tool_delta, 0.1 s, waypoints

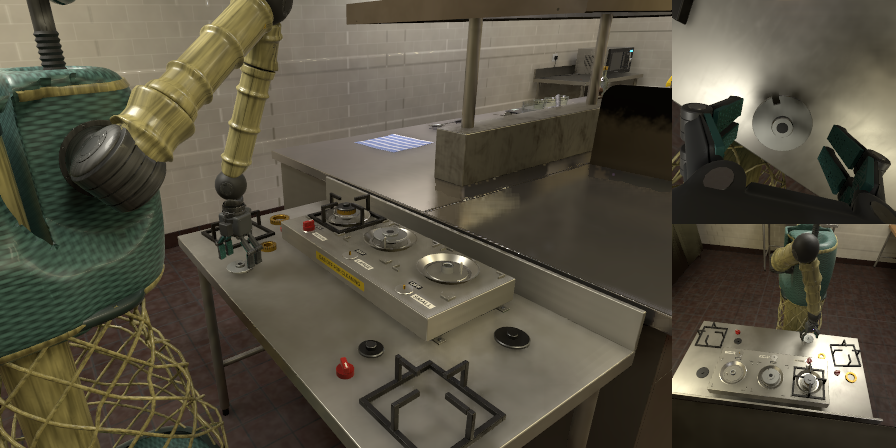R -301 612 1217, 0 100 0, 84 0 -55, 103. Base. Camera 1475, -1 38 92, 100 3 0

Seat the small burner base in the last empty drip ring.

R499498524499501499500 B500500500
